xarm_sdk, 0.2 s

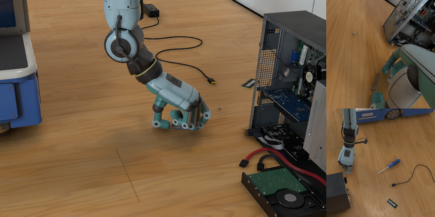R 398 593 3, 0 4 -100, 44 90 3, 29, tips 19 23 128, 20 88 129, 7 52 89, -12 47 79, -26 46 71. Camera 1283 236 573, -83 29 -47, 32 95 3
arm.set_servo_cartesian([397.9, 592.6, 2.7, 178.1, -0.7, 154.0])
arm.set_gripper_position(216)
arm.move_thumb(19.4, 23.2, 128.4)
arm.move_index(19.6, 88.5, 129.4)
arm.move_middle(7.4, 51.7, 88.6)
arm.move_ring(-11.8, 47.5, 78.9)
arm.move_little(-25.7, 45.9, 70.7)

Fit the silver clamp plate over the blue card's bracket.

arm.set_servo_cartesian([397.5, 591.9, 0.8, 178.1, -0.8, 154.3])
arm.set_gripper_position(220)
arm.move_thumb(19.5, 23.3, 128.4)
arm.move_middle(7.4, 51.7, 89.0)
arm.move_ring(-11.9, 47.5, 78.8)
arm.move_little(-25.4, 45.9, 70.5)
